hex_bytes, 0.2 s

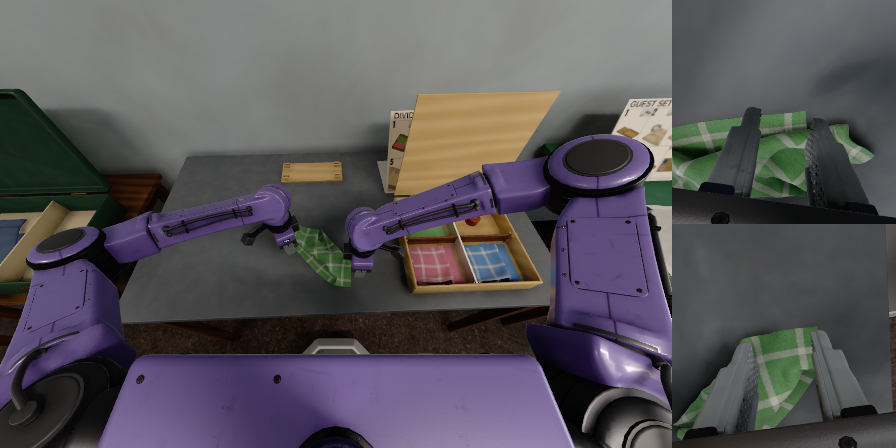R 65 617 249, 0 100 0, -2 0 -100, 40. L -149 619 318, 0 100 0, -44 0 90, 35. Base. Head 0 57. Camera 709, 0 84 54, 100 0 0

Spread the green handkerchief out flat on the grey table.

7218858937FB807825AA477F85C881807808651A89800800800800800
